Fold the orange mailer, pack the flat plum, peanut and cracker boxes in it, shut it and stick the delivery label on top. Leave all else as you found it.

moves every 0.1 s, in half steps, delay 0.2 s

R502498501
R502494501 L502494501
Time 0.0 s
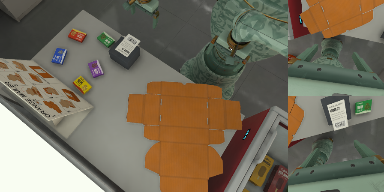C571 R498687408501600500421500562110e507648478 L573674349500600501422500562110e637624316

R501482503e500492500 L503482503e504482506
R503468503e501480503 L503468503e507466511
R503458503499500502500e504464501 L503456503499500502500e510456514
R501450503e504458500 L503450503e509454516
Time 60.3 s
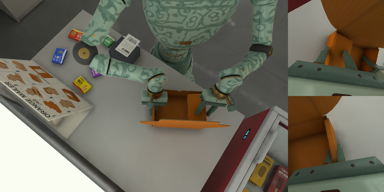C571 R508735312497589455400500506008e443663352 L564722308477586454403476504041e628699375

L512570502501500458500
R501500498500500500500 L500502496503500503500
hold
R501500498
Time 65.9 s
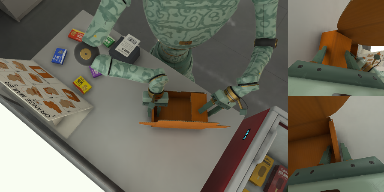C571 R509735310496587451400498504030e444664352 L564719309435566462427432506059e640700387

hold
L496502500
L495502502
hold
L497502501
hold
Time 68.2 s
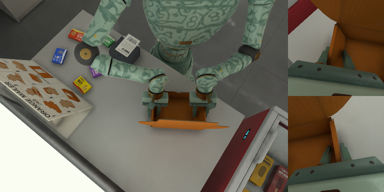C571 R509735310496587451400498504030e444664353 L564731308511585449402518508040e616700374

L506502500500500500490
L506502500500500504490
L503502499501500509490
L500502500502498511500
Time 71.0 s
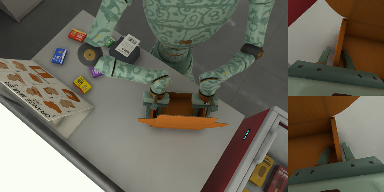C571 R508736311488588454401488504040e448663350 L567736309505588453401510508039e621700375

hold
L502532494
hold
R496526494492500499496 L502530494492500499496
R495514496491502495500 L500520494492498504500
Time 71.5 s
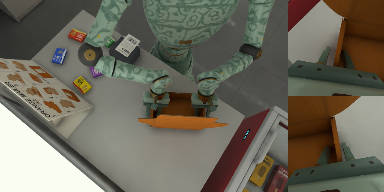C571 R508736311487588454401488504040e448663350 L568736309509588453402515509039e620700375

R497498497491502490494 L496504494492498510494
R498478499490504486500 L494482493491498518500e527496502
R497454501491504484500 L494456493492498521500e526492499
R502426501493502489500 L494428498494498515500e507490494
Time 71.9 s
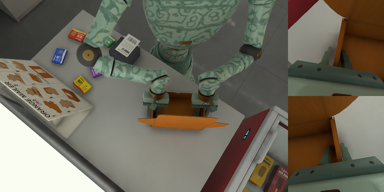C571 R508735311491588453400493505030e444663352 L567736309504588453401509509029e623701375

R502412501498500495518 L497410501e488490487
R500420500 L499404502e475492480
R500434500500500500536 L499408502500500500500e468492477
R499450502 L500430500
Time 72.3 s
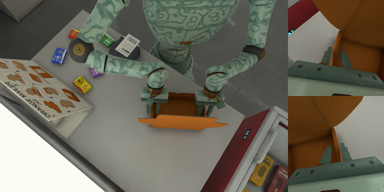C571 R508720311497587450400500507042e440656352 L566722308497587451400501507029e622699374

R500458500499500502523 L500454500
R500466500 L500478500
R500474500
R500486500
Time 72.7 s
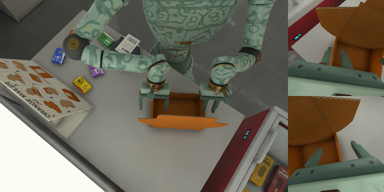C571 R507707311496587450400500506100e439649351 L566705308497587451400501508029e616698370

hold
hold
hold
hold
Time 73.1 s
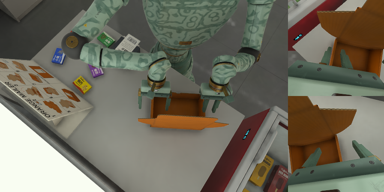C571 R507704311496587450400499507100e439648351 L566705308497587451400501507029e616698370

L501500503
hold
L501498503
hold
L502500501
hold
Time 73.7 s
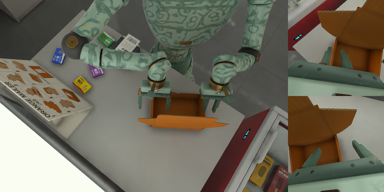C571 R507704311496587450400499507100e439648351 L566705308497587451400501507029e616698370

hold
B496505495
B488514485
B480522476
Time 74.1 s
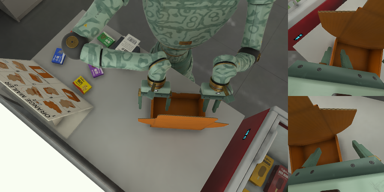C571 R507705311496587450400500507100e439648351 L566705308497587451400501508029e616698370

B475528470
B473532467
B474531467
B477527471
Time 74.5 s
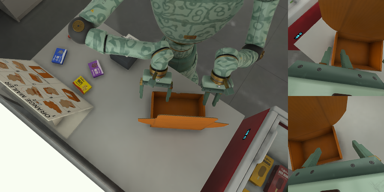C571 R509704326492587451401500516100e445648372 L567705318492587451401501517029e623698375

B483520479
R498500499 B491511489
hold
hold
